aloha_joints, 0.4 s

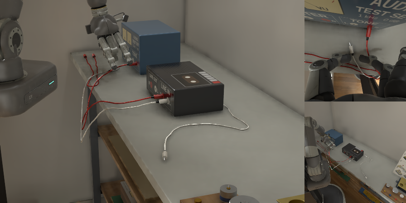R joints -88 29 -8 106 -21 46 127, 187 547 51, 18 8 -98, 62 -78 5, 20, tips 0 -23 158, 30 125 157, 0 20 160, -30 124 157. Torso joints 715. Base. Camera 829 -1181 571, -25 90 -35, 96 27 -1
[-1.534, 0.510, -0.137, 1.842, -0.362, 0.804, 2.219, 0.13, 0.000, -0.023, 0.158, 0.030, 0.125, 0.157, 0.000, 0.020, 0.160, -0.030, 0.124, 0.157, 0.715, 0.000, 0.000, 0.000]

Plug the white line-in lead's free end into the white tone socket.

[-1.524, 0.509, -0.141, 1.843, -0.359, 0.805, 2.217, 0.13, 0.000, -0.023, 0.158, 0.030, 0.124, 0.157, 0.000, 0.020, 0.160, -0.030, 0.124, 0.158, 0.715, 0.000, 0.000, 0.020]
